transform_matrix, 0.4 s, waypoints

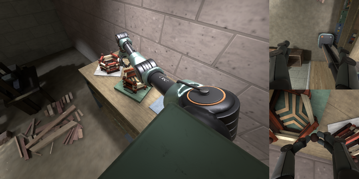R 656 -504 1047, 7 -12 -99, 88 47 0, 17, tips 0 -18 145, 12 15 146, -12 16 147. L 380 352 1343, 0 0 -100, 0 -100 0, 126, tips 0 75 145, 12 -74 147, -12 -74 147. Base. Head -45 50. Camera 109 -55 1583, 45 -45 -77, -71 -71 0
right matrix: -0.467 0.882 0.066 0.656 0.873 0.471 -0.124 -0.504 -0.140 0.000 -0.990 1.047; gripper: 0.017; thumb: 0.000 -0.018 0.145; index: 0.012 0.015 0.146; middle: -0.012 0.016 0.147
left matrix: 1.000 0.000 -0.001 0.380 0.000 -1.000 0.000 0.352 -0.001 0.000 -1.000 1.343; gripper: 0.126; thumb: 0.000 0.075 0.145; index: 0.012 -0.074 0.147; middle: -0.012 -0.074 0.147
base: 0.000 0.000 0.000
head: -0.784 0.874

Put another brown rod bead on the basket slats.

right matrix: -0.467 0.882 0.065 0.653 0.873 0.471 -0.124 -0.501 -0.140 -0.001 -0.990 1.047; gripper: 0.002; thumb: 0.000 -0.012 0.143; index: 0.012 0.012 0.145; middle: -0.012 0.010 0.144
left matrix: 1.000 0.000 -0.003 0.380 0.000 -1.000 -0.001 0.352 -0.003 0.001 -1.000 1.342
head: -0.782 0.873
